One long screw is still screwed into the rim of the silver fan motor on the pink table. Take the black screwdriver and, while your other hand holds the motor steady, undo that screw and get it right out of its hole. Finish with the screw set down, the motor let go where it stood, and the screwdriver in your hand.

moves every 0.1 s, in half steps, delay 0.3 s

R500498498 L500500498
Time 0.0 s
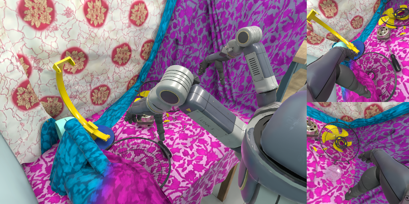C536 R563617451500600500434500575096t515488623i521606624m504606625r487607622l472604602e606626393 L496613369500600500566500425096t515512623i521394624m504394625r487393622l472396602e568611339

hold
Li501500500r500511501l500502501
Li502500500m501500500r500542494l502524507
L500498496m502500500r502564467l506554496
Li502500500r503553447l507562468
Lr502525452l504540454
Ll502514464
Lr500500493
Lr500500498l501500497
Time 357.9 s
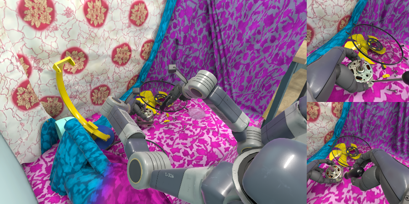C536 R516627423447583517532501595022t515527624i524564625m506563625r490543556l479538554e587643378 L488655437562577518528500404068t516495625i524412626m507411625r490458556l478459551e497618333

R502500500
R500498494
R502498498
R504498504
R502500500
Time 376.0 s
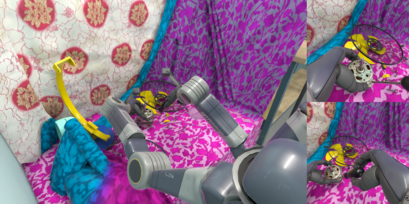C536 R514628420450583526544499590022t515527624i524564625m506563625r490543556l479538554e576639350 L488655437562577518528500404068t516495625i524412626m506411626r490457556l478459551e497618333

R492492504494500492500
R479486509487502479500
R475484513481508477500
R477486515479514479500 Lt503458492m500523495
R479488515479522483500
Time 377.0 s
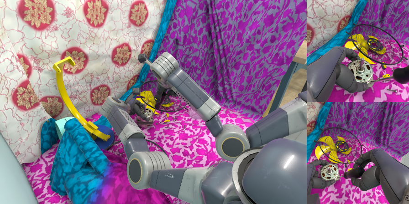C536 R508624424473596511561508579022t514527624i524564625m506564625r490543556l479538554e558619357 L488655437562577518528500404068t516495625i524412626m506411625r490457556l478459551e497618333

R500498500510460493500
R498498500509456490500
R498498502509456490500
R498498502509456490500
R496498502507456490500e512518497
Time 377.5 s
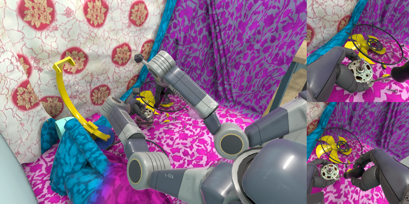C536 R506624425477597510552504585022t515527624i524564625m506564625r490543556l479538554e556615356 L488655437562577518528500404068t516495625i524412626m506411625r490457556l478459551e497619333

R494498502506458492500
R486498507497484488500
R473496517487516483500
R467496522485528481500
R469498520485526481500
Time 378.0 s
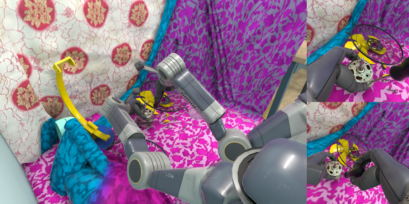C536 R505623425483598508516495599020t517528624i524563625m506563625r490543556l479538554e560621355 L488655437562577518528500404068t516495625i524412626m506411625r490457556l478459551e497618333

R475498517487524483500
R487498511492522492500
R498500504498522498500
R512500495504520506500
R525498487507520514500
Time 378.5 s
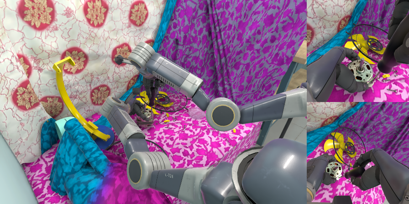C536 R497622430500600496538503593020t516528624i524563625m506564625r490543556l479538554e551600367 L488655437562577518528500404068t516495625i524412626m506411625r490457556l478459551e497618333

R527500483507522516500
R525500487505526512500
R517500491504526508500
R508500496500524504500
R500498500498500498500
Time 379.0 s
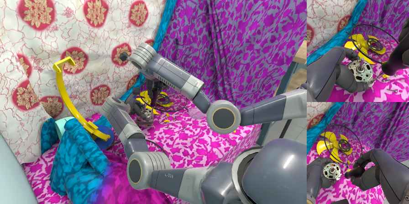C536 R500622428491600501556504583020t516528624i524563625m506564625r490543556l479538554e551601366 L488655437562577518528500404068t516495625i524412626m506411625r490457556l478459551e497618333

R498498504500470494500
R492498506500452492500
R485498509499452488500
R481500511495478488500
R481500511493508490500
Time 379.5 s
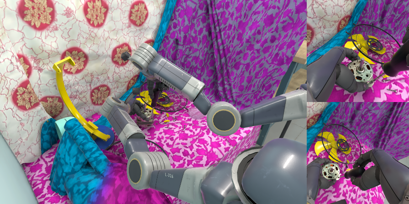C536 R501623428491600501553504585020t516528624i524563625m506564625r490543556l479538554e551602365 L488655437562577518528500404068t516495625i524412626m506411625r490457556l478459551e497618333

R490500507496514494500
hold
hold
hold
R502500498500472500500
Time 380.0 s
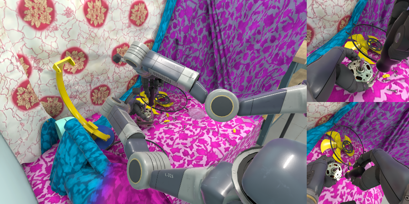C536 R496622430501600496545503589020t516528624i524563625m506564625r490543556l479538554e550594371 L488655437562577518528500404068t516495625i524412626m507411625r490457556l478459551e497618333

R502500498500442500500e508556460
R502500496500416502500
R502500498500400500500
R504500498502392500500
R504500498500390500500
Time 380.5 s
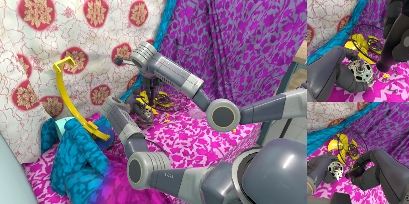C536 R496622430501600496517504598020t516528624i524563625m506564625r490543556l479538554e551600367 L488655437562577518528500404068t516495625i524412626m506411625r490457556l478459551e497618333

R502500498500390500500
R502500498500392502500
R504500498500392502500
R504500498500390502500
R504500498498390502500
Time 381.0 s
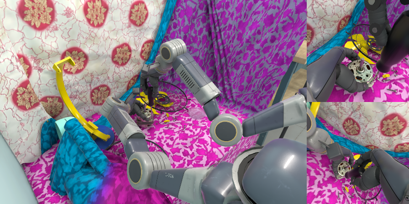C536 R496622430505600499424504565020t516528624i524563625m506564625r490543556l479538554e555613364 L488655437562577518528500404068t516495625i524412626m506411625r490457556l478459551e497618333

R504500496500392500500e502450576
R508500494504392502500
R515500491506390506500
R521500487512390507500
R525502483516396509500
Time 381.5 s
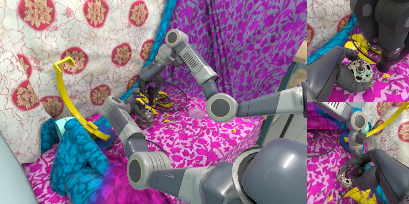C536 R497622429503600504405504468020t516528624i524563625m506564625r490543556l479538554e556606381 L488655437562577518528500404068t516495625i524412626m506411625r490457556l478459551e497618333

R523502485516412507500
R519502489514432505500
R510502493508462502500
R504500496502488502500
R504500498
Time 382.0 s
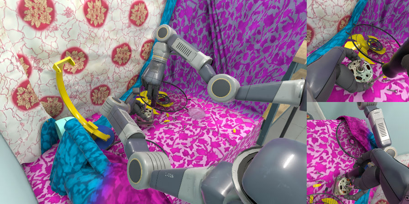C536 R501623426489599513470509405020t516528624i524563625m506564625r490543556l479538554e559595394 L488655437562577518528500404068t516495625i524412626m506411625r490457556l478459551e497618333

Re498494498
hold
hold
R502500496
R504500496
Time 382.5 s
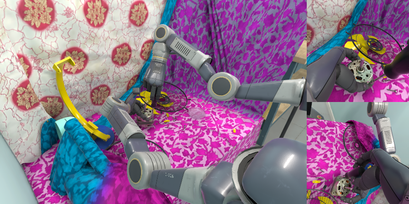C536 R502623426486598513480510403020t516528624i524563625m506564625r490543556l479538554e559594394 L488655437562577518528500404068t516495625i524412626m506411625r490457556l478459551e497618333

R506498496e509508511
R506498494e515514519
Re511508517
R504500496500500500500
hold
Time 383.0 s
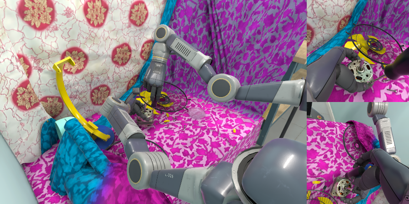C536 R502623426486598514480511403020t516528624i524563625m506564625r490543556l479538554e559595394 L488655437562577518528500404068t516495625i524412626m506411625r490457556l478459551e497618333

hold
R502498498
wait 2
R502494500
R502490500
R504490498e511496519
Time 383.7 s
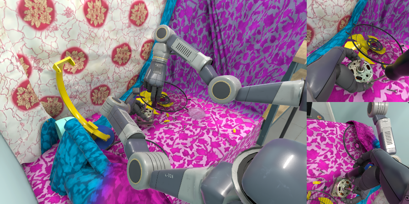C536 R502623425486598514480511403020t516528624i524563625m506564625r490543556l479538554e560597396 L488655437562577518528500404068t516495625i524412626m506411625r490457556l478459551e497619333

R504490496e517502521
R506494496e517504523
R504496494e515504519
hold
hold
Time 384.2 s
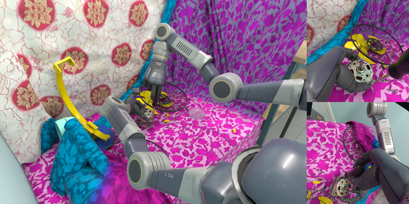C536 R502621426486598514480511403020t516528624i524563625m506564625r490543556l479538554e562596398 L488655437562577518528500404068t516495625i524412626m506411625r490457556l478459551e497618333

hold
hold
R512490501e526500529 Lt501478499i499511500m499512499
R522484499e541504548 Lt500501500i500501500m500501500
R534478502e551502553 Lt500502500i500499500m500498500
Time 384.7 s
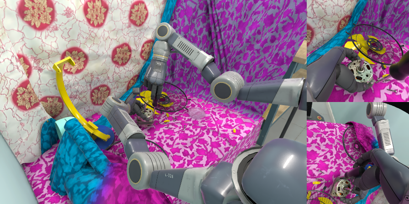C536 R503621425486598514480511403020t516528624i524563625m506564625r490543556l479538554e564598401 L488655437562577518528500404068t516495625i524412626m506411625r490457556l478459551e497619333

R548466505498504502500e567498564 Lt500502500i500497500m500497500
R562460509496510504500e579498566 Lt500502500i500496500m500496500
R567468516492522508500e583514555 Lt500507500i500492500m500492500r500501502l500501501
R565480524487534513500e590532543 Lt500511499i500488500m500489500r500500504l501502505
R562492531483542517500e596536537 Li500491500r500501504l500501504
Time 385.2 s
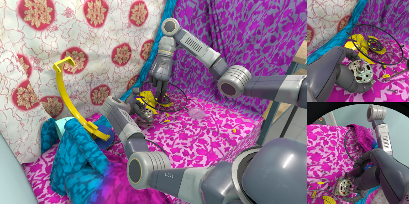C536 R509616426486598514479511403020t516528624i524563625m506564625r490543556l479538554e575599413 L488655437562577518528500404073t515498625i524410626m506410626r490457556l478459551e497618333

R558498533481546517500e603538528 Ll500501503
R556500533481550517500e596546511 Lt500501500r500503504l500501504
R556502531481550519500e580556494 Lr500502504l501501504
R554502531481550519500 Lr500501504l501500504
R554500531481548517500 L500496496r500500502
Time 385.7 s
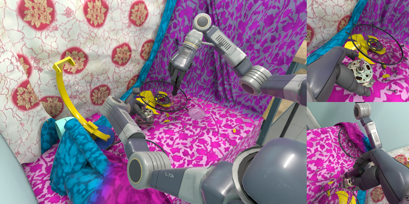C536 R526611433477597508448495415020t516528624i524563625m506564625r490543556l479538554e602607424 L488655437562577518528500404096t515509624i524397625m506398626r490458560l478460555e497618333

R552500531483546517500 L494488494r500500502
R547502527485542515500 L484476491
R535502520489532511500 L469460488
R521500511494520508500 L459448486e476462501
R510498503 L455442484
